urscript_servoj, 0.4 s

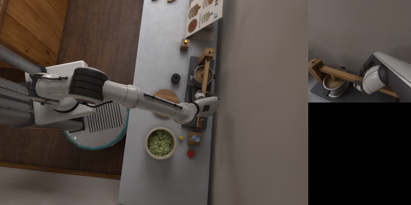R joints 22 41 91 -95 -31 133, 789 -122 175, 18 51 -84, 93 -35 -1, 5, tips 22 47 177, 22 83 178, 9 64 89, -14 61 79, -31 59 72. Torso joints 586. Base. Camera 465 -282 1209, 4 16 -99, 98 -20 1
servoj([0.3840, 0.7236, 1.5903, -1.6582, -0.5485, 2.3161])
rq_move(246)
set_thumb([0.022, 0.047, 0.177])
set_index([0.022, 0.083, 0.178])
set_middle([0.009, 0.064, 0.089])
set_ring([-0.014, 0.061, 0.079])
set_little([-0.031, 0.059, 0.072])
set_torso([0.586])
set_base([0.000, 0.000, 0.0000])

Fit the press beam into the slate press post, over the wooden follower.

servoj([0.3664, 0.7224, 1.5927, -1.6533, -0.5337, 2.3159])
rq_move(255)
set_thumb([0.025, 0.067, 0.170])
set_index([0.026, 0.063, 0.170])
set_little([-0.030, 0.059, 0.073])
set_base([0.000, 0.000, 0.0002])
